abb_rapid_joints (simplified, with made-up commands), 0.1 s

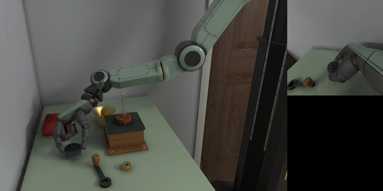R joints 13 26 55 52 -55 -17, 736 40 40, 2 68 -73, 100 -5 -2, 30, tips 19 22 149, 19 88 150, 8 54 76, -13 51 67. Torso joints 726. Camera 704 761 504, -26 -89 -38, -96 28 0
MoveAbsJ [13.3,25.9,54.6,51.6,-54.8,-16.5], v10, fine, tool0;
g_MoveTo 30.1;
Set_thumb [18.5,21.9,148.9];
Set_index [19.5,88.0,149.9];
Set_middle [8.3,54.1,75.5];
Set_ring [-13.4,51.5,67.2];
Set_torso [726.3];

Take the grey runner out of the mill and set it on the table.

MoveAbsJ [13.1,26.7,50.9,53.0,-52.7,-19.4], v150, fine, tool0;
g_MoveTo 15.1;
Set_thumb [20.4,36.1,146.7];
Set_index [21.1,74.6,147.5];
Set_middle [8.3,54.2,75.4];
Set_ring [-13.4,50.7,67.7];
